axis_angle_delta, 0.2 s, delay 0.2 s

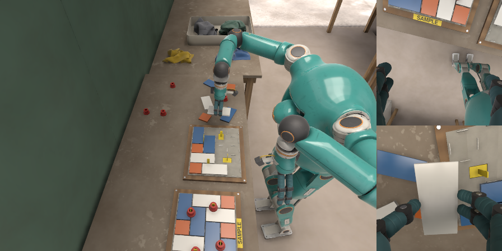R 401 -181 119, 0 0 -100, 31 95 0, 50, tips 0 -35 145, 12 33 147, -12 33 146. L 322 346 285, 0 0 -100, 0 -100 0, 126, tips 0 75 145, 12 -74 147, -12 -74 147. Base. Camera 600 754 995, -3 -69 -72, -99 9 -5

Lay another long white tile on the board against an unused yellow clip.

right position: -1.5 9.9 -0.3; rotation: 0.02 -0.01 1.00 4.7; gripper: 3.5; thumb: 0.0 0.9 -0.2; index: 0.0 -0.7 -0.1; middle: 0.0 -0.7 -0.1
left position: 0.0 0.0 0.0
base: 0.0 0.0 0.0
